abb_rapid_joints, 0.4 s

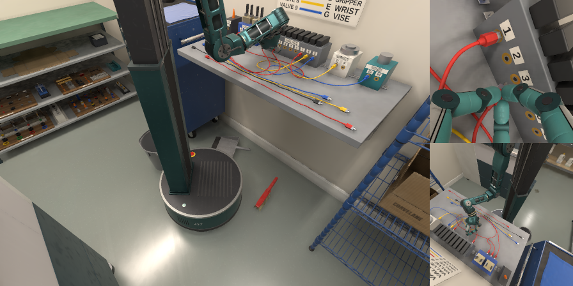R joints -28 4 105 43 -98 28, 398 314 935, 44 64 -63, 89 -23 39, 4, tips 0 -9 149, 8 4 152, -11 6 150. Torso joints 759. Base. Camera 162 -794 1391, -5 69 -72, 100 4 -3
MoveAbsJ [-28.2,3.7,105.3,43.1,-98.4,27.8], vmax, fine, tool0;
g_MoveTo 3.8;
Set_thumb [0.0,-9.5,148.6];
Set_index [7.6,4.4,152.5];
Set_middle [-10.7,6.2,150.2];
Set_torso [759.1];
Set_base [0.0,0.0,0.0];

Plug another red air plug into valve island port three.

MoveAbsJ [-31.8,1.6,108.2,40.2,-92.3,36.5], vmax, fine, tool0;
g_MoveTo 11.6;
Set_thumb [0.0,12.1,134.6];
Set_index [7.2,4.6,152.4];
Set_middle [19.1,-11.6,124.7];
Set_base [-0.2,0.0,0.0];
